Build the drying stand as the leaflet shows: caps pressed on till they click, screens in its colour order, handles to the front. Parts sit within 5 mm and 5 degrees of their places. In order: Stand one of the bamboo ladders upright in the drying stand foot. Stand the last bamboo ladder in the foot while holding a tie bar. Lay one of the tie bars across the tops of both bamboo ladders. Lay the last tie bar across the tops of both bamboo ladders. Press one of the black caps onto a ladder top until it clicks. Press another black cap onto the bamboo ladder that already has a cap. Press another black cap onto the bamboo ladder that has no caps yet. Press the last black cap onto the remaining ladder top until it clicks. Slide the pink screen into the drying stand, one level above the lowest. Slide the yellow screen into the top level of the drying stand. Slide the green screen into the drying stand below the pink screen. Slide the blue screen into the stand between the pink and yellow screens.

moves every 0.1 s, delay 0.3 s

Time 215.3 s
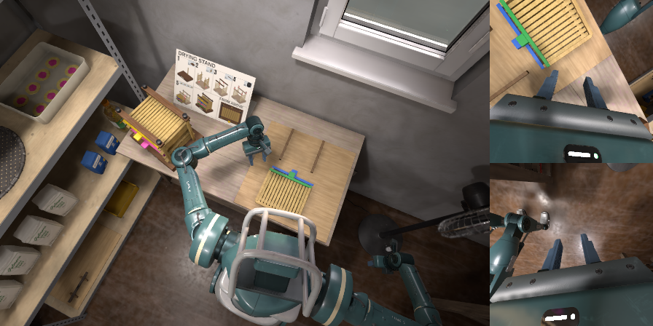C569 R650844257490599497599510489036e643746199 L518794364509594467404499471049e443752350

L541510502502519500500e551498502
L541510502502520500500e553495499
L541510502502520499500
L541511502501520499500
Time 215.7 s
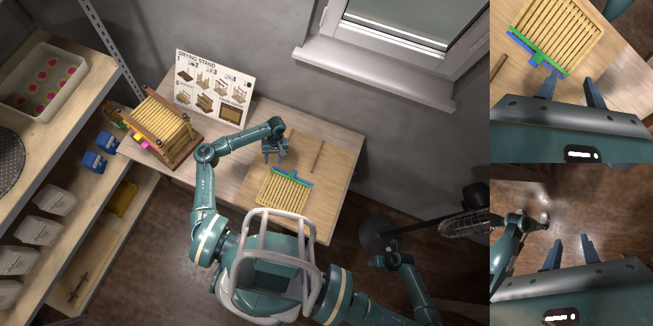C569 R650844257490599497599510489036e643746199 L538798365499594466400500502049e469753354

L540512502501519499500
L536519499501518499500
L530526497502516499500
L517529495502510500500
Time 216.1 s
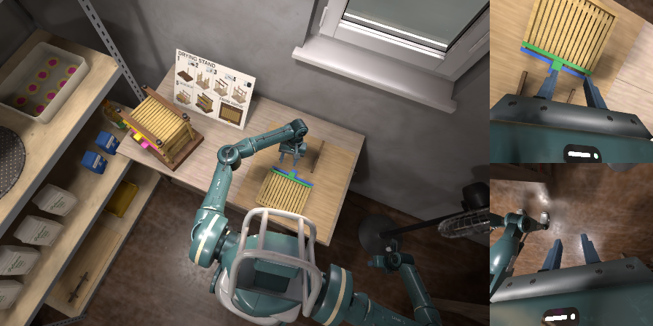C569 R650844257490599497599510489036e643746199 L552802366491595469404500527049e486752352

L505526494501504500500
L499518495
L499509498500500499500
hold
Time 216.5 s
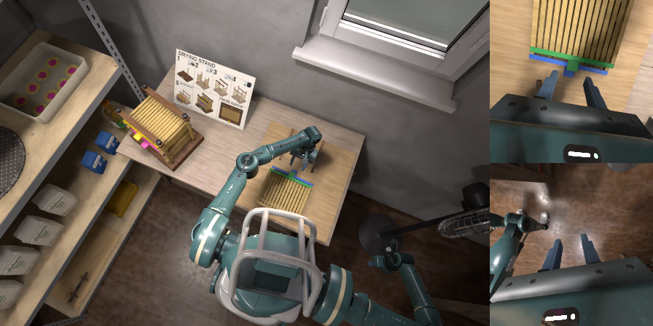C569 R650844257490599497599510489036e643746199 L563813364486595473411500545049e504756345

hold
hold
L496510498500499500500
L494521496501498500500
L492527495e489513502
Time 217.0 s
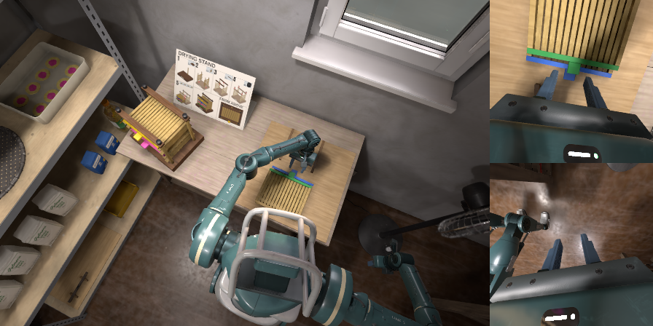C569 R650844257490599497599510489036e643746199 L562816363486595473411500545049e503758345

L494526494500498499500e491510502
L496523494e492511500
L497519495e496510499
L498511497
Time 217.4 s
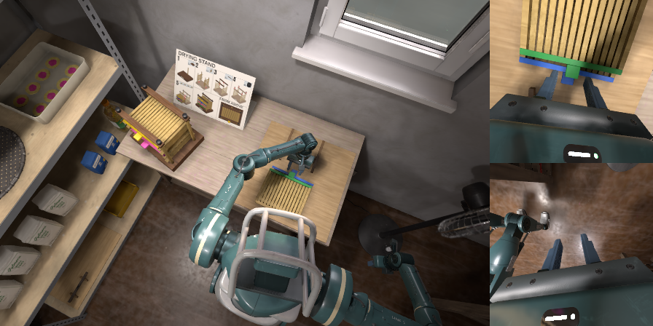C569 R650844257490599497599510489036e644746199 L560824362487595473410500543049e499762346

hold
hold
L500502499500500501460
L500502499500500501460
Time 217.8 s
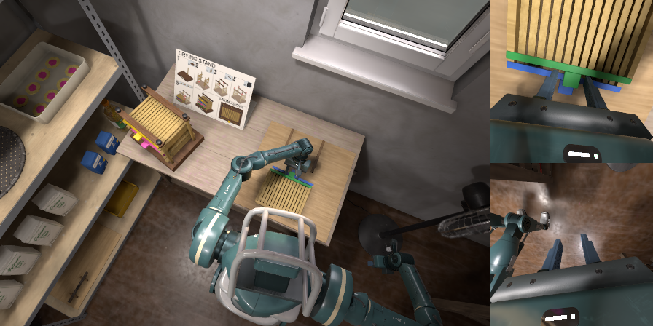C569 R650844257490599497599510489036e644745199 L559830360488596473409501542049e498765345

L500502499500500500460
L499502500500500500461
L498502501
hold
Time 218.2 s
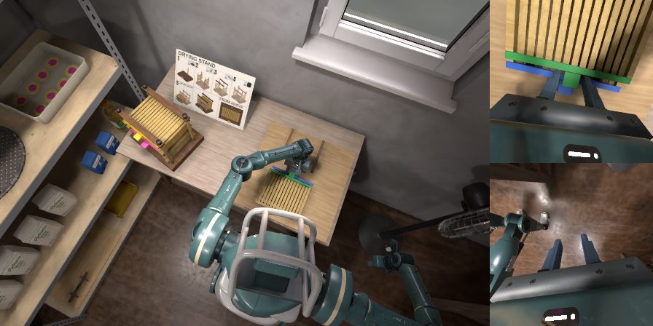C569 R650844257490599497599510489036e644745199 L559830360487596473409500542039e498765345

hold
hold
L497486500
L494469500499499500500
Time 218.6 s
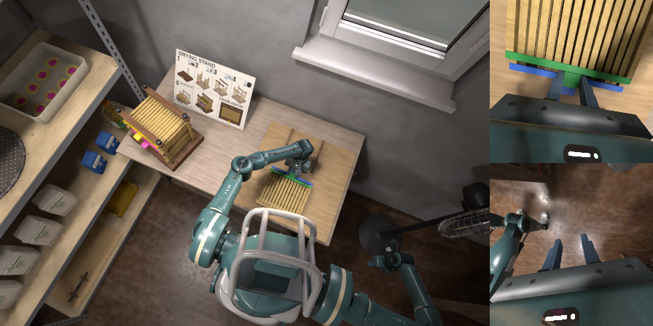C569 R650844257490599497599510489036e644745199 L559830360488596473409500543029e498765345

L485456500498495500500
L471457498497490501500
L458467497496485501500e448488516
L450477496495482501500
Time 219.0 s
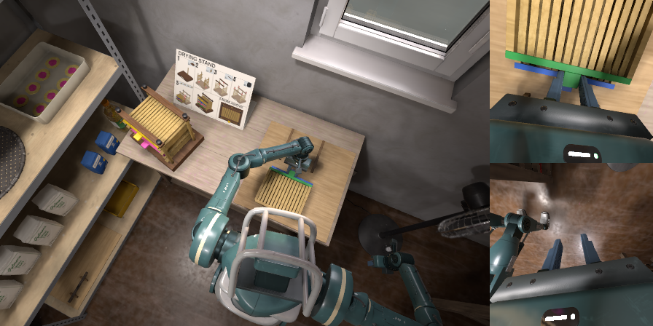C569 R650844257490599497599510489036e644746199 L558822360488596473409501541029e495762347

L445483495495481502500
L444484493495481502500
L445486492496480502500
L444487491496480503500
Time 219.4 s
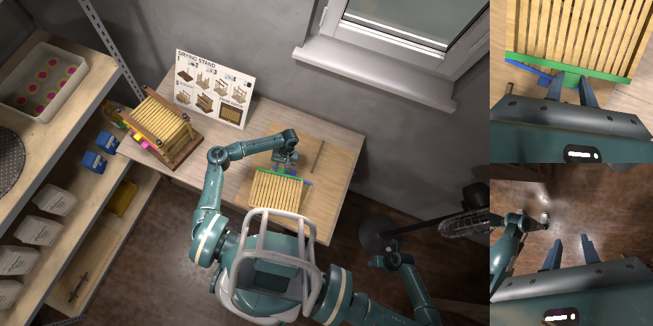C569 R650844257490599497599510489036e644746199 L540810359494594467402501520029e475758353

L445489490496480503500
L445490489496480502500
L445490488496480502500
L445491488496481503500
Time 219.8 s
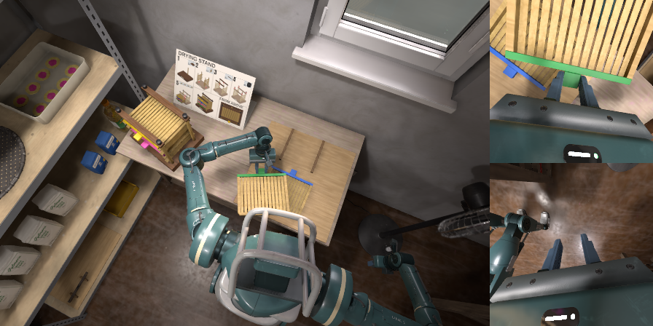C569 R650844257490599497599510489036e643746199 L517804355501592462400499493029e449757351

L445492487497481503500
L446494486497481503500
L446495484497481503500
L446496484497480503500
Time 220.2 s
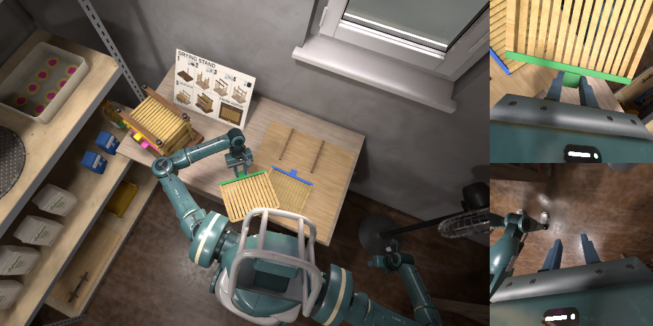C569 R650844257490599497599510489036e643746199 L492800350511591460408494461029e419753337

L447496483498481504500
L447497483498481504500
L446498481498481504500
L446499481498481504500e479480443
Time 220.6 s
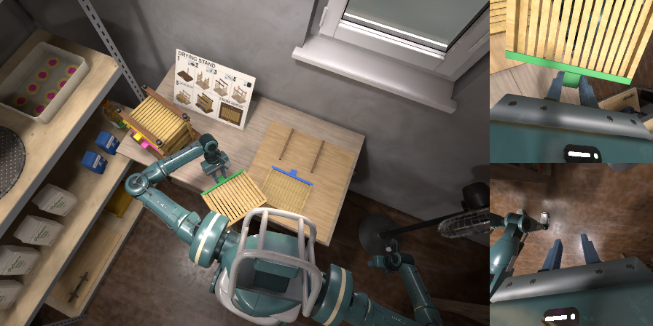C569 R650844257490599497599510489036e644746199 L472798344518590461421490440029e405748322

L447500480498481504500e485481443
L448501480499481504500e490484444
L448502479499482504500
L448502479499482504500
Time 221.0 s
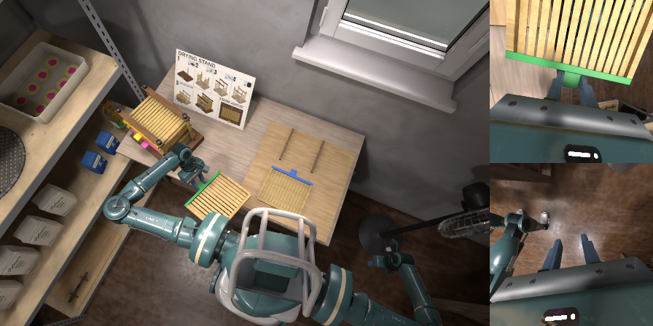C569 R650844257490599497599510489036e644746199 L447798336523591466443484419029e392737293

L447503479499481505500
L448503481499481505500
L448504483499481505500e505493467
L449504485500481504500
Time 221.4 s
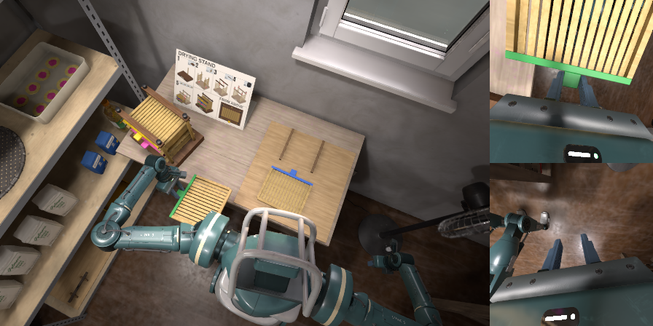C569 R650844257490599497599510489036e644746199 L425799327526592472468480407029e391730272

L449504488501481504500
L450504490501481503500
L450504494501481503500
L451504497501480503500
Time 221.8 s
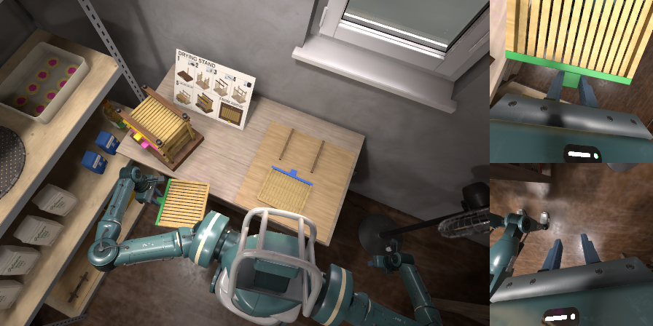C569 R650844257490599497599510489036e644745199 L403801320528594479497479402029e394728260

L452504500502480503500e499507499
L454505503503481503500
L456505508504481503500
L457505513504481503500
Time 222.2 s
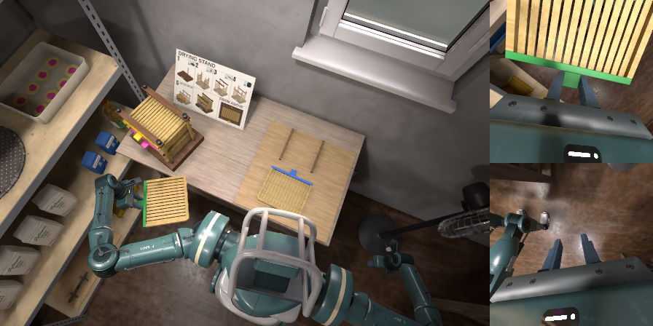C569 R650844257490599497599510489036e644746199 L383802318528595489525482405029e394728257

L458505517504481502500
L460506521505482502500
L462506527507482502500
L464506532508481502500
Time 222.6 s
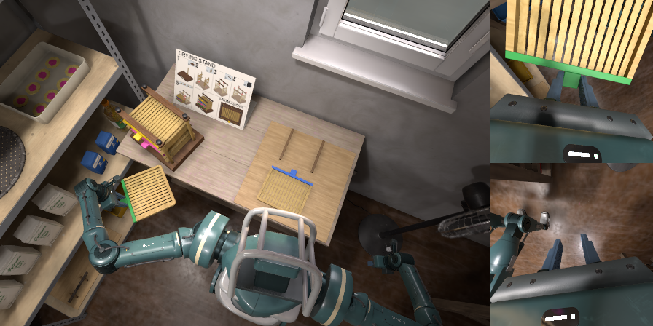C569 R650844257490599497599510489036e644746199 L365805323526596502551488415029e392732262

L469507539508482501500
L476510542507484501500
L490513536505490501500
L502514526
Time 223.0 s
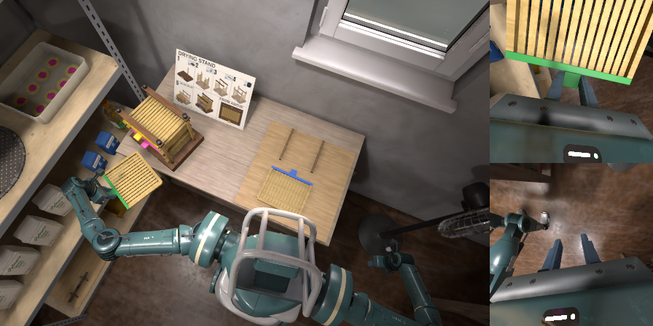C569 R650844257490599497599510489036e644746199 L350807335522596518572496431029e390739274

L507510515502499500500
L505505507
hold
L501500501
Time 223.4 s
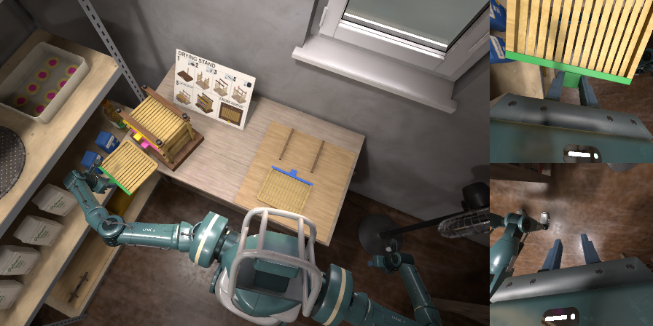C569 R650844257490599497599510489036e644746199 L348813346519595524578500438029e390743282

hold
hold
L505502506500499500500
L510504513
